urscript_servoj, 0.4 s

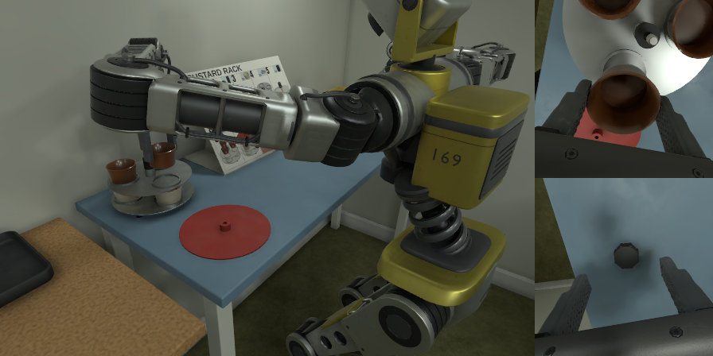R joints 84 91 -81 96 -90 93 -99, 352 -517 87, -1 0 -100, 97 24 -1, 73. L joints 113 57 -108 95 -78 91 -126, 461 311 146, 0 0 -100, 31 -95 0, 66. Torso joints 349. Base. Camera -244 647 463, 64 -61 -46, -69 -72 0
servoj([1.4631, 1.5896, -1.4213, 1.6697, -1.5633, 1.6174, -1.7294]) # right
rq_move(86) # right
servoj([1.9736, 1.0019, -1.8790, 1.6541, -1.3553, 1.5875, -2.2006]) # left
rq_move(102) # left
set_torso([0.349])
set_base([0.000, 0.000, 0.0000])

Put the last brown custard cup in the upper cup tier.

servoj([1.9564, 1.0024, -1.8828, 1.6544, -1.3678, 1.5680, -2.2006]) # left
rq_move(111) # left
set_base([0.000, 0.000, 0.0002])
